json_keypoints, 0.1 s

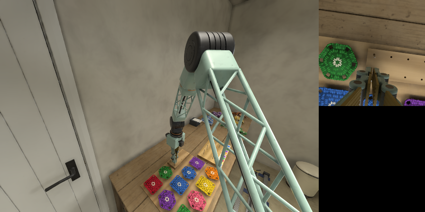R 719 90 85, 0 0 -100, 70 -72 0, 2. Base. Camera 74 210 775, 94 0 -34, 0 -100 0
{"arm": {"points": [719.1, 90.2, 204.9, 711.1, 98.2, 84.9, 726.7, 82.2, 84.9]}, "base": [0.0, 0.0, 0.000]}

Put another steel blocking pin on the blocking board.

{"arm": {"points": [722.2, 84.1, 238.8, 715.2, 91.4, 118.8, 729.2, 77.1, 118.8]}}
